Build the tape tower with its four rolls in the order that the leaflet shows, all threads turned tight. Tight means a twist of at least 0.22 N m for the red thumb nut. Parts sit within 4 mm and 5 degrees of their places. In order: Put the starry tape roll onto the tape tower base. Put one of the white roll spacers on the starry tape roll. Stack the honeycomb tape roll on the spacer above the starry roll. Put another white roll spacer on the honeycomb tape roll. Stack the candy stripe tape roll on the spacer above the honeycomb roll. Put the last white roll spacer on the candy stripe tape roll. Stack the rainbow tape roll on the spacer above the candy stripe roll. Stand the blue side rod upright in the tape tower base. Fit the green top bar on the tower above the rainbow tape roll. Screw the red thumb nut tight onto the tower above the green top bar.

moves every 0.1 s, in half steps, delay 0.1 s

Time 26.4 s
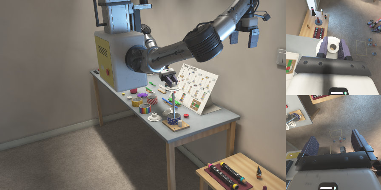C522 R602562518500600500542500409094e549546464 L540638625539545420410500456030e496571725

L500532500
L500536500
L500530500
L500522500
L500516500
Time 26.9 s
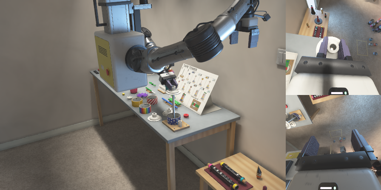C522 R602562518500600500542500409094e549546464 L540646625539545420410500456030e496579725

L500510500
hold
hold
hold
hold
L500522500
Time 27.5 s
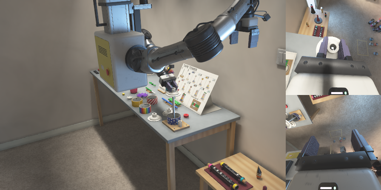C522 R602562518500600500542500409094e549546464 L540647625539546420410500456030e496580725

L500548500
L500568500
L498580501
L500586500
L500584500
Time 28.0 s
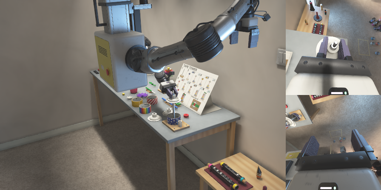C522 R602562518500600500542500409094e549546464 L540663625539545420410500456030e491601724

L500578500
L500572500
L498556501e451576483
L498540501e466550486
L501528502e480534488
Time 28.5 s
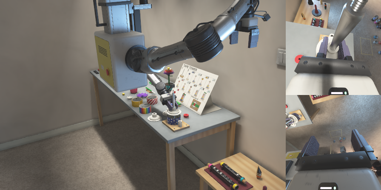C522 R602562518500600500542500409094e549546464 L540682625539545420410500456030e478624720

L501522502500500500516e484526490
L500514500e492514493
Le498504497
hold
hold
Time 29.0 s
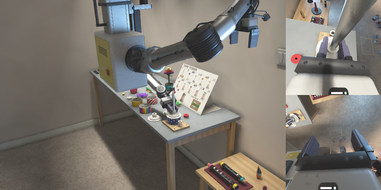C522 R602562518500600500542500409094e549546464 L540686625539545420410500456031e476627718

hold
hold
hold
L489484521
L478468546500500500540
L466458570500502500540
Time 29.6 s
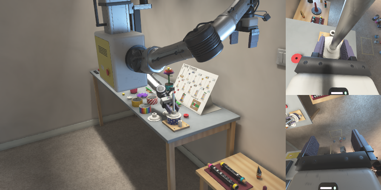C522 R602562518500600500542500409094e549546464 L539684628539545420410500456046e471625721

L456456580500504500540
L447468585500506500540
L443482589500508500540e408468522
L441494590498508501532e417466517
L440500588497510500500e426466513
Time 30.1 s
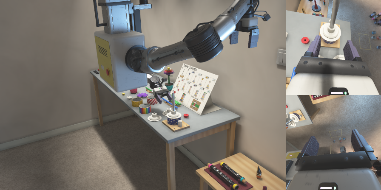C522 R602562518500600500542500409094e549546464 L525676651535546418408500461076e446616729

L438502590499512498500
L438502590500512500500
L438504590500510500500
L437504588500510500500
L437504588500512500500
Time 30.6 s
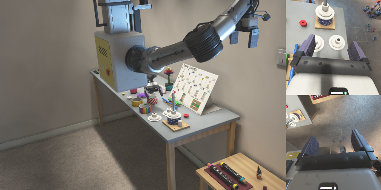C522 R602562518500600500542500409094e549546464 L508676676527545415405500470094e431605730

L438504590501512502500
L438504590501510502500
L438502590500510500500
L438502590500512500500
L438504590500512500500
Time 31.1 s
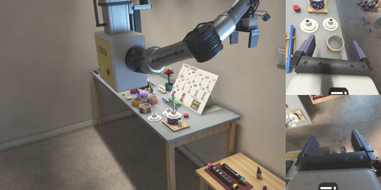C522 R602562518500600500542500409094e549546464 L491677701518545413402500480094e424598731

L438506590500510500500
L440512586500510500500
L452536568501510502500e520522499
L466560547
L485570522500504500500
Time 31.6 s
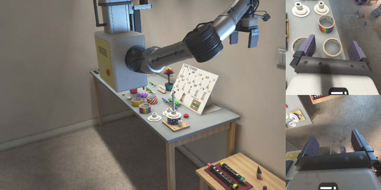C522 R602562518500600500542500409094e549546464 L476682723510545411401501489094e427602731

L494566505
L500540497
L503514498501500502500
hold
hold
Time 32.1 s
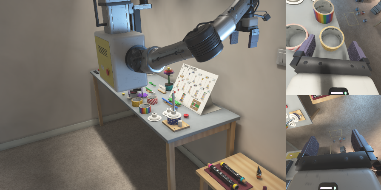C522 R602562518500600500542500409094e549546464 L474692724509545411401500490094e431609729

hold
hold
hold
L501500502
hold
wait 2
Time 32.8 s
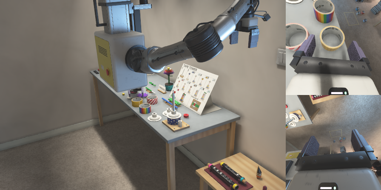C522 R602562518500600500542500409094e549546464 L475692724509545411401500490094e431609729

L502514480
L504526463
L505530458
L504526463
L502524468
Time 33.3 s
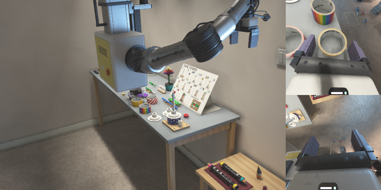C522 R602562518500600500542500409094e549546464 L476698716509545411401500490094e431612728

L500522472
L502512483
hold
L501500502
L500500500500500500489
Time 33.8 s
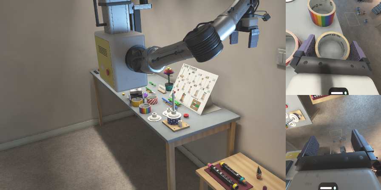C522 R602562518500600500542500409094e549546464 L476701713509545411401500490094e431614727

hold
L500500500
hold
hold
hold
L500472500
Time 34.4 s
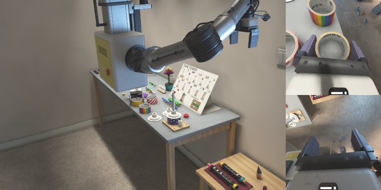C522 R602562518500600500542500409094e549546464 L476701713509545411401500490087e431614727

L502442499
L508420491
L519412475
L534420453
L546434436
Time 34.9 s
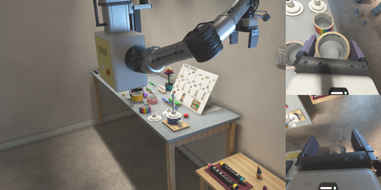C522 R602562518500600500542500409094e549546464 L479683709509546412401500490087e424599730

L553440428
L553442428
L552442431
L554442429
L554442427e518496506
